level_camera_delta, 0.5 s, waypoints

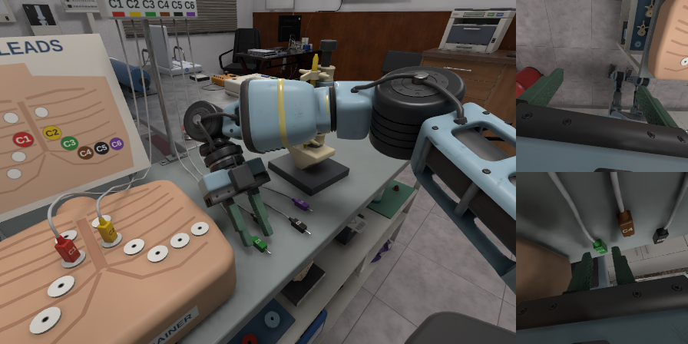R -2 311 280, 40 71 -58, 82 0 57, 30. L -420 51 -54, 0 100 0, 84 0 54, 110. Base. Head -32 33. Camera 338, 0 55 83, 100 0 0

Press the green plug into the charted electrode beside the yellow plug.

R500508500500500500500 L500500500 B500500500
